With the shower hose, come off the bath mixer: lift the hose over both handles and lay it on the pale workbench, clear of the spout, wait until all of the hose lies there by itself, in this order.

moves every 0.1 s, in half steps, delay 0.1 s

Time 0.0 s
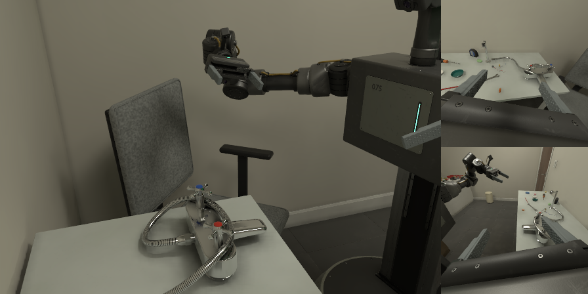C524 R508561492533523408411476462110e509586598 L569559374406534492496512599110e677568354

hold
B500500497
B501500490
B502500480
L497500501 B503500470
R499500504 B504500461
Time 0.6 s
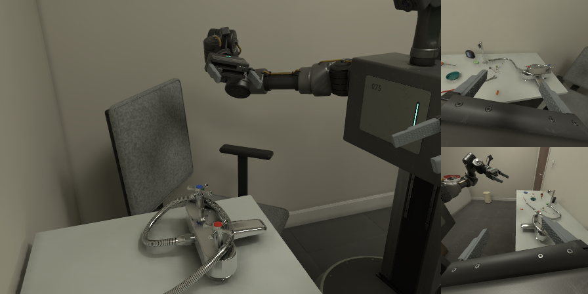C524 R507561496529523407409476465110e511586601 L563559376406534495499512599110e672568353

L497500503 B505500452
B506500444
R499500502 B507500436
B508500429
B508499424
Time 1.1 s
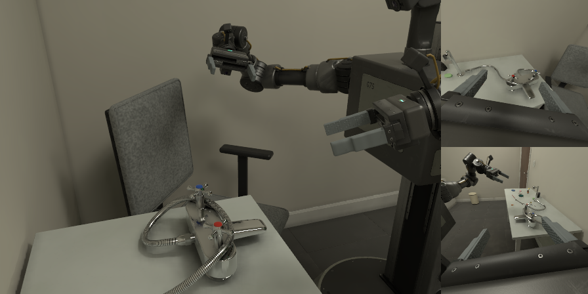C524 R504561522511523403404476484110e527586622 L535559393407534514519512597110e640568349

R499500502 L499498502 B508499420
R501500503 B508499416
L499498502 B509499417
B509499415
B509499416
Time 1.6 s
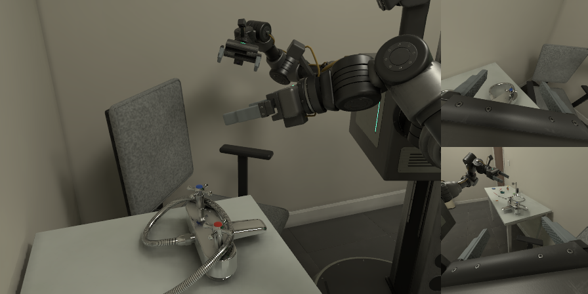C524 R509561560482523404404476512110e559586649 L501558428415534540546512588110e589568354

B509499418
B508499422
B507499427
B507499432
B507499438
